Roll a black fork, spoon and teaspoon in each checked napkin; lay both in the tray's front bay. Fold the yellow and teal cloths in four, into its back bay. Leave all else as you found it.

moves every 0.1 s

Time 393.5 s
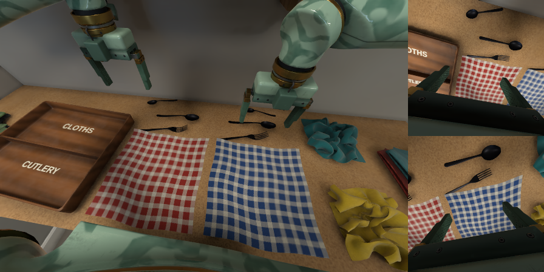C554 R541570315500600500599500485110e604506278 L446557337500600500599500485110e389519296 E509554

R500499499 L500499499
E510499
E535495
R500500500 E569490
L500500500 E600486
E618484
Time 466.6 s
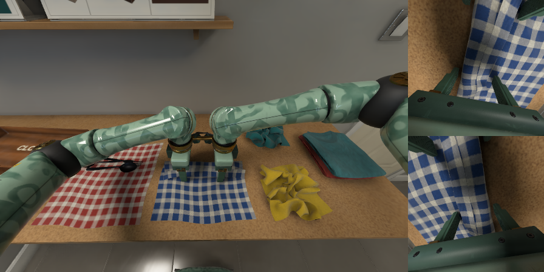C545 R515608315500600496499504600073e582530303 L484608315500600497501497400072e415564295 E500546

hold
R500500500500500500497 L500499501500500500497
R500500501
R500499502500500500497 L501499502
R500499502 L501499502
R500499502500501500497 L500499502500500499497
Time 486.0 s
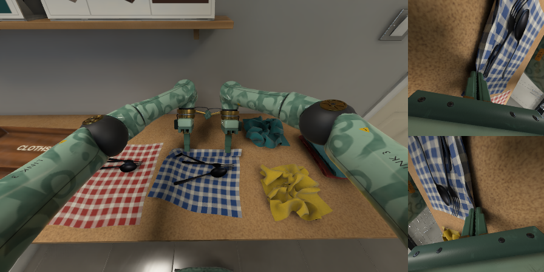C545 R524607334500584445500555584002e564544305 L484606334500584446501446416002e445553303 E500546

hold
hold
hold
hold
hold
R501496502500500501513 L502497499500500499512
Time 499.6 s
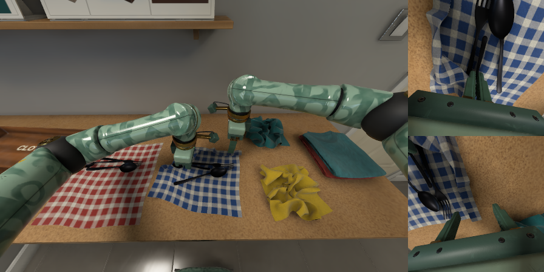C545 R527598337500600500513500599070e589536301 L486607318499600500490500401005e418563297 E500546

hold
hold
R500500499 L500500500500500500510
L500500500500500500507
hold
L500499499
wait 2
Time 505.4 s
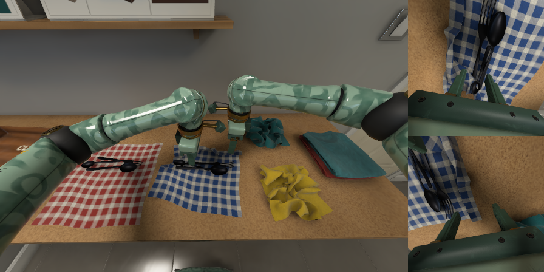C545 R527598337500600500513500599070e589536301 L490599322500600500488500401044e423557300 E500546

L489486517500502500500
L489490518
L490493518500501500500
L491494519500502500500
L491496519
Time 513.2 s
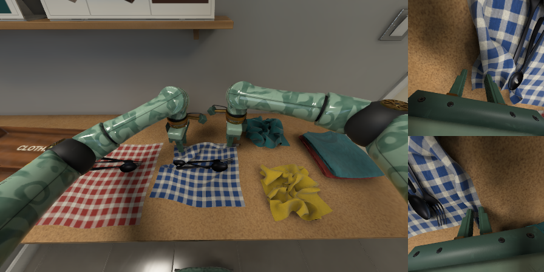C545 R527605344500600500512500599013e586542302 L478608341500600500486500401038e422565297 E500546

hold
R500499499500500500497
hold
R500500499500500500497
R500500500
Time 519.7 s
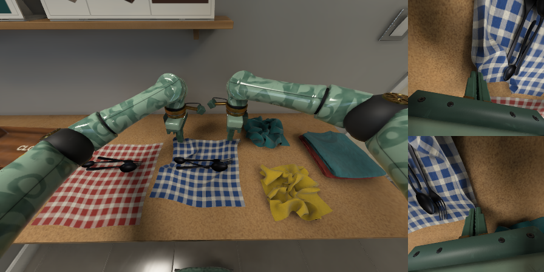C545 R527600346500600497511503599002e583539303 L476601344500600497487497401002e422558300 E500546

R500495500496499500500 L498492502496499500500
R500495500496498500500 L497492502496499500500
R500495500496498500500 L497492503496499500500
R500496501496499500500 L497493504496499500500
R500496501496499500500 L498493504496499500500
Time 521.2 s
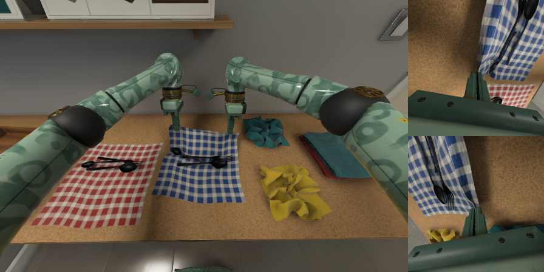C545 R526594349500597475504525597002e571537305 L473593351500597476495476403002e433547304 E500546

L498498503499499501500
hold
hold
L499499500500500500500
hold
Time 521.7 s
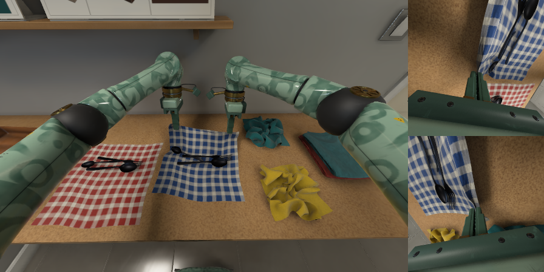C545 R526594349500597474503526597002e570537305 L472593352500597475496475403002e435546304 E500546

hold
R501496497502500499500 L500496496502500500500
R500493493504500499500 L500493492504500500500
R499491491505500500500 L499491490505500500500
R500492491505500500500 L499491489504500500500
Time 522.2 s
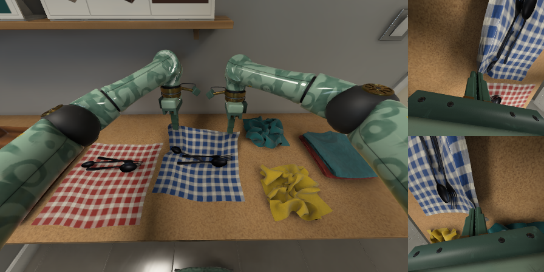C545 R526592347501598479503521598002e574535305 L472590350500598480496480402002e430546304 E500546

R500493490505500500500 L499491488504500500500
R499493489505500500500 L500491488505500500500
R499492489505500500500 L500492487506500500500
R500493489506500500500 L499492487506500500500
R499494488506500500500 L499494486505499500500
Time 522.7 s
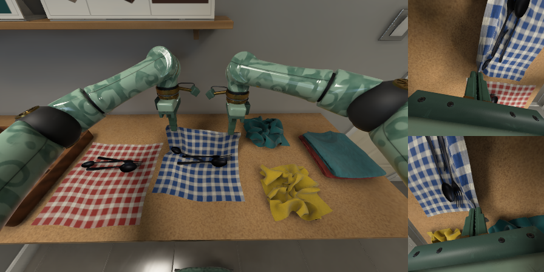C545 R526589342500599489503511599002e582532303 L472586344500599489496489401002e420546302 E500546

R499495487506500500500 L499495486505499500500
R499496486506500500500 L499497485506500500500e485506495
R499497486507500500500 L500498485507500500500
R500498485508500500500 L499498484508500500500
R499498484508500500500 L499498483508500500500
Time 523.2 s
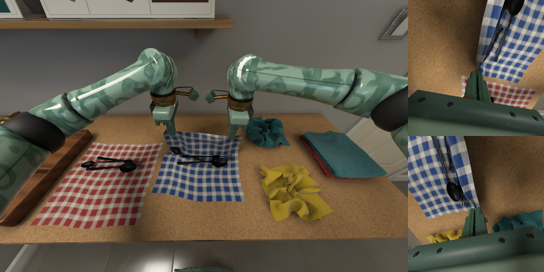C545 R525587336500600500503500600002e590530300 L472585337500600500497500400002e412547299 E500546

R499498484508500500500 L499499482508500500500
R499498484508500499500 L499499483508500500500
R499498484508500500500 L499499484508500500500
R499499484508500500500 L499499483508500500500
R499501485508500500500 L499501483508500500500
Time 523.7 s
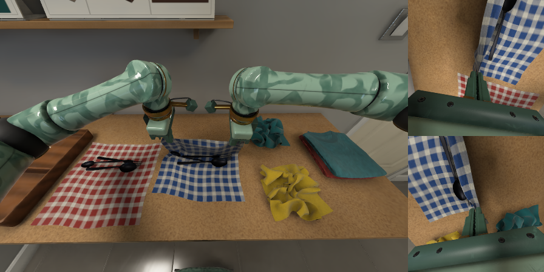C545 R525586327500599517503483598001e595529298 L471584328500599517497517402002e405548296 E500546

R499503485508500500500 L499503484508501500500
R499504485508500500500 L499505484508500500500
R499506485507500500500 L499507484508500500500
R499508485507500500500 L499509485507500500500e495511494
R499509486508500500500 L499510486507500500500
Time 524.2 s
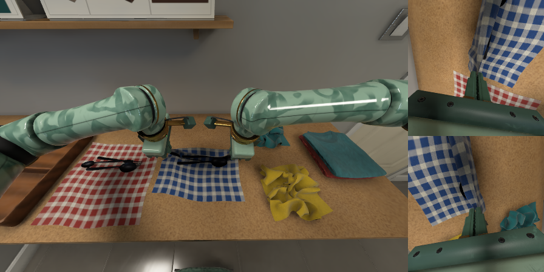C545 R524589321500596529503471595001e596529297 L471587321500595530497530405002e401552293 E500546

R500509487508500499500 L499510486508500500500
R500509488507500499500 L499510487508500500500
R499509489507500500500 L499510488507500500500
R499509489506500500500 L499510488506500500500
R500510490505500500500 L499511488505500500500
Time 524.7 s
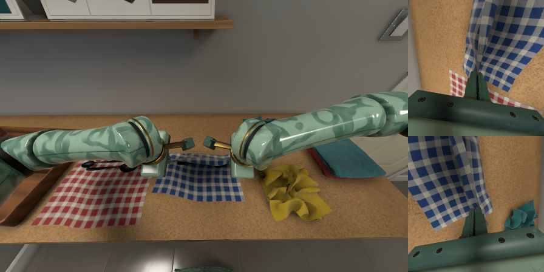C545 R524594314500590543503457590001e595531298 L470593314500590543497543410002e399557290 E500546

R500510491505500500500 L499512490505500500500
R500511491505500500500 L499512491505500501500
R499511492505500499500 L499512492505500501500
R500511493505500499500 L500512492505500500500
R500511494505500500500 L499512493505500500500
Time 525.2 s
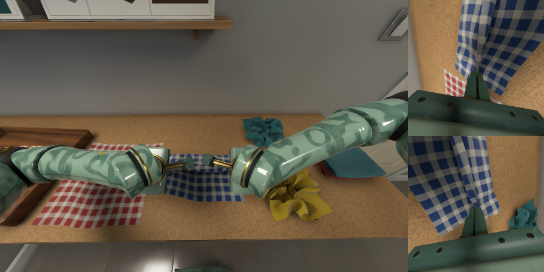C545 R524600310500586551503449586001e592535300 L470600309500586551497551414002e399563288 E500546

R500510495504500500500 L500511495504500500500
R500510495503500500500 L500511496503500500500
R500510496503500500500 L500511496503500500500
R500510497503500500500e495506502 L500510496503500500500e499515492
R500506498 L500506498e499511494
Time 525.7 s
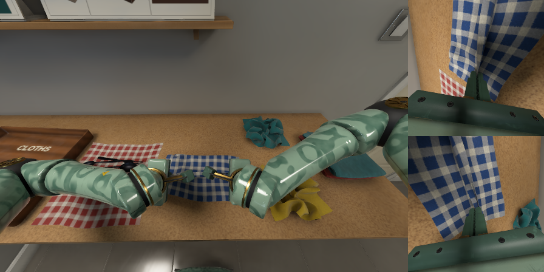C545 R524606308500582557503443582001e589540301 L470606307500582557497557418002e399569285 E500546

Le499504498
hold
hold
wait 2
R501500500
hold
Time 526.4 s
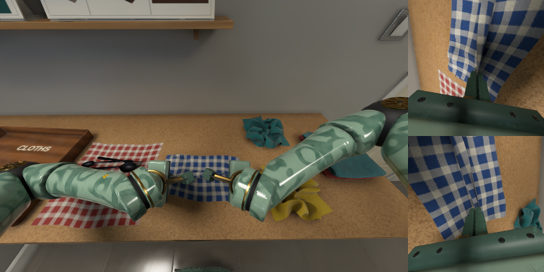C545 R524606308500582557503443582001e589540301 L470606307500582557497557418002e399570284 E500546

hold
hold
R500500500500500500514 L500499499500500500514
hold
hold
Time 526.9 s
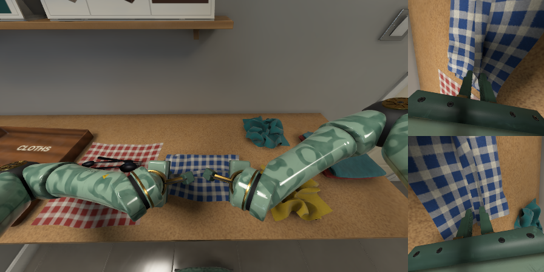C545 R524606308500582557503443582015e589540301 L470606307500582557497557418016e399570284 E500546

L500500500
hold
hold
hold
hold
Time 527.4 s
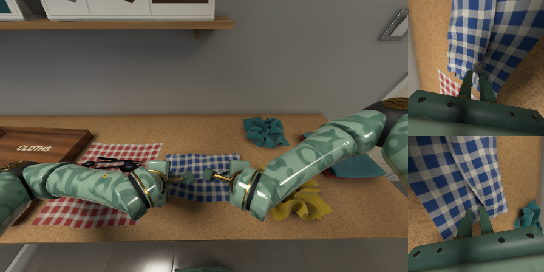C545 R524606308500582557503443582015e589540301 L470606307500582557497557418016e399570284 E500546

hold
hold
R500496491500500499504 L500498496501500500503
R500492484500499499500 L500497496
R500493487 L500498497
hold
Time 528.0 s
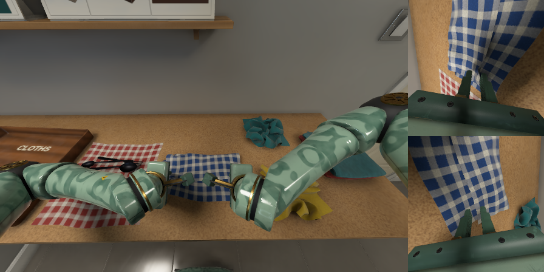C545 R524604304500582557502443582019e587538302 L470605306500582558497558418019e399570285 E500546

hold
hold
hold
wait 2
L500500500500500500495
hold
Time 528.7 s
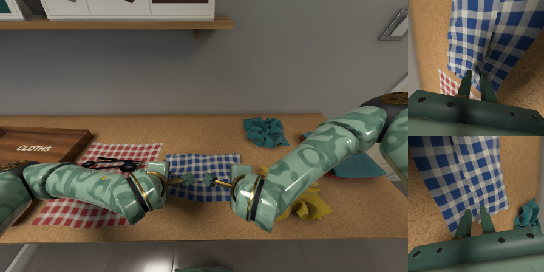C545 R524604304500582557502443582019e587538302 L470606306500582558497557418014e399570284 E500546

L500499499500500500496
hold
L501499499500500500497
L500500500
L500500500500500500497
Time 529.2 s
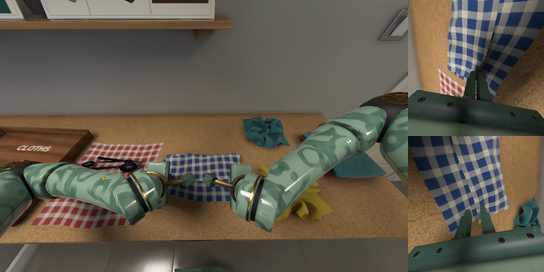C545 R524604304500582557502443582019e587538301 L470605306500582557497557418004e399570285 E500546

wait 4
L500499500500500500505
hold
hold
L500500499
hold
hold
hold
R500496500498499499503 L500495501497500500500
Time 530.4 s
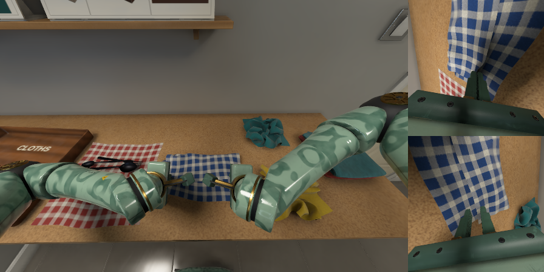C545 R524604304500582557501443582019e587538301 L470605306500582557497557418001e399570285 E500546

R499493501495499499504 L500491503495500500500
R499491502493499500500 L500488505493500500500
R499491503492499500500 L500488505493500500500
R499490503492500500500 L501487506492500500500
R498490503491500500504 L501487507492500500500
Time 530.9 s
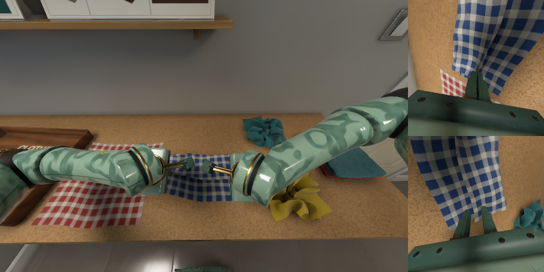C545 R523600305500589545500455589027e591534300 L470599309500589546497546411001e399563288 E500546

R498491503492499500500 L500487507491500500500
R498492504492499500500 L500487508490500500500
R498492504493500500500 L501488509489500500500
R497492504494500500504 L501488509488500500500
R497492504494500500500 L501489509489500499500
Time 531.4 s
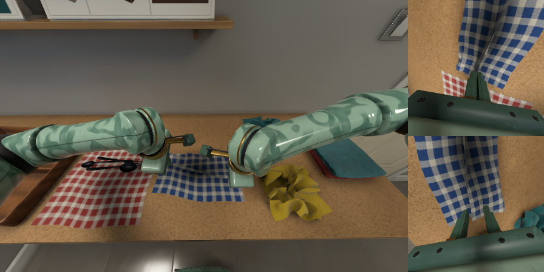C545 R522596307500594533499467594031e593530299 L471593313500596528497528404001e400555291 E500546

R497493505494500500500 L501489510490500499500
R497494504494500500500 L501490511490500500500
R497495503494500500500 L501491510490500500500
R497495503495500500500 L501492509492500500500
R497496503496500500503 L501494508493500500500
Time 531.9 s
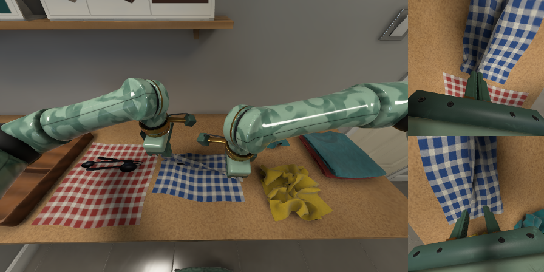C545 R521593309500597523500477597031e592529299 L471589318501599512497512401001e402550294 E500546

L500496505
hold
hold
hold
R494501501502500500500 L500500500
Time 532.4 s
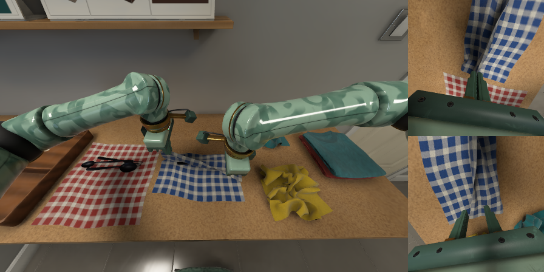C545 R520593310500598522500478598034e592529299 L471588320500600509497509400001e403549294 E500546

R488503501504500500495
R485504501506500500500
R485505501507500501500
R487507501507500501500
R489508501507500500495
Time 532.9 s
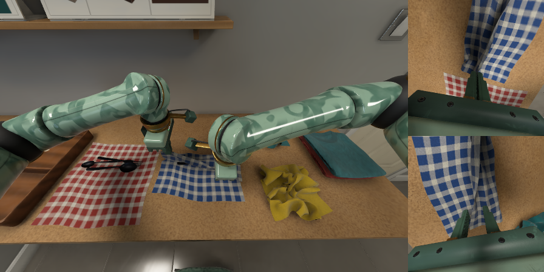C545 R513595311500595531500469595029e584530302 L471588320500600509497509400001e403549294 E500546

R491509502506500500500
R494510502504500500500
R497511504
R498512506501500500497
R498512506 L500499499499500500500
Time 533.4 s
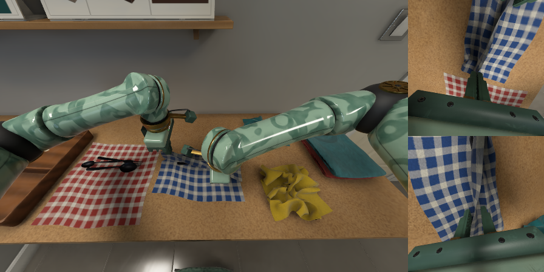C545 R510602313500593537500463593021e580534303 L471588320500600509497509400001e403549294 E500546

R499511506
R500507504
hold
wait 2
L500500500
R500499499500500500495
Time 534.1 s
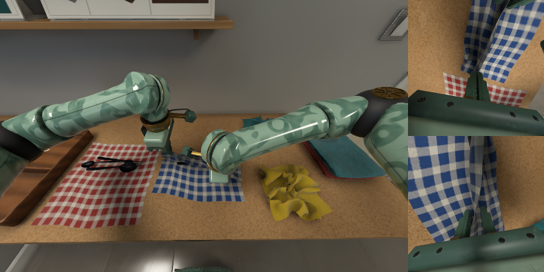C545 R510604314500593537500463593021e580536303 L471588320500600508497508400001e403549295 E500546

hold
R500499499500500500495
hold
R500500500500500500497
hold
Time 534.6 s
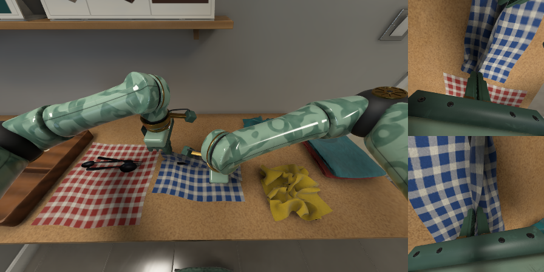C545 R510604314500593537500463593007e580536303 L471588320500600508497508400001e403549295 E500546

R500500499500500500497
hold
R500499499500500500497
hold
hold
R500500500500500500505
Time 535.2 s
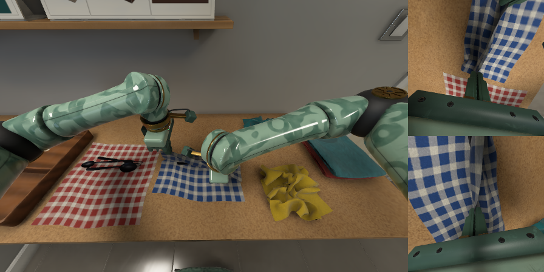C545 R510604314500593537500463593002e580536303 L471588320500600508497508400001e403549295 E500546

hold
hold
hold
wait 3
R500492501498500501500 L500498499
R500484503496500501500 L500496500499500500500
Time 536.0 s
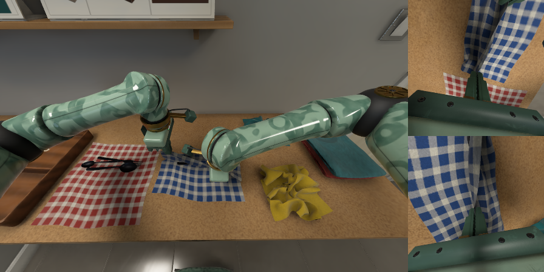C545 R510603315500593536500464593002e581536303 L471588320501600508497508400001e403549294 E500546

R501480504494501500500 L500495501
R501481505494501500500 L501495501498500500500e503499502
R501482506494501500500 L501496502
R501482507494501500500 L501497503498500500500
R501483508493501500500 L500497505498500500500
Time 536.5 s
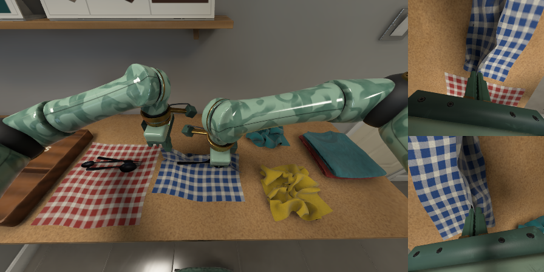C545 R511593318500597525502475597002e582529302 L471586321501600505497505400001e405548295 E500546

R501484509493501500500 L500497505498500500500
R501486510493501501500 L500497507498500501500
R501488511492501501500 L501497507498500501500
R501492512492500500500 L501498508498500500500
R501495513492500500500 L501499509497500500500
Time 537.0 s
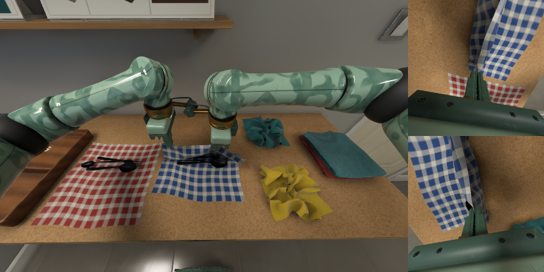C545 R511587323500599512503488599002e582527302 L472585325500600501497501400001e407546297 E500546

R501499514491500500500 L501499511495499500500
R501500516490501500500 L501500513494500500500
R502501518489500500500 L501501516493500500500
R501501519489500500500 L501501518492500500500
R501502520489500500500 L502501520492500500500
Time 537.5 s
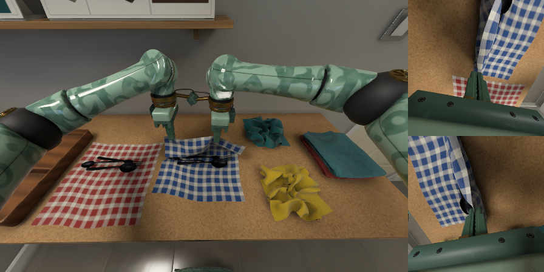C545 R512587333500600491503509600002e577529304 L472586333500599487497487401001e413545299 E500546

R501502520490500500500 L502502520493500500500
R502502519490500500500 L502503519493500500500
R502503518490500500500 L501504518493500500500
R501506517491500500500 L501506517492500500500
R501509517492500500500 L501508517492500500500
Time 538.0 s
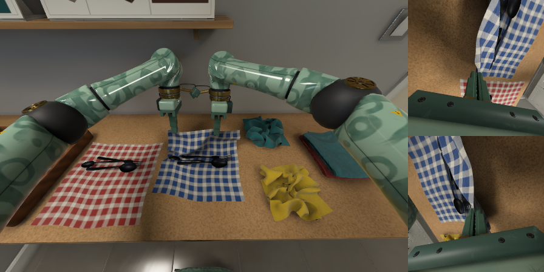C545 R512589343500596472503528596002e565533306 L473588343500596472497472404001e425544303 E500546

R501511516492500500500 L502510516492500500500
R501511516493501500500 L502512515493500500500
R500510514494500499500 L501511512494500500500
R501508507496500499500 L501509512496499500500
L500507509496500500500
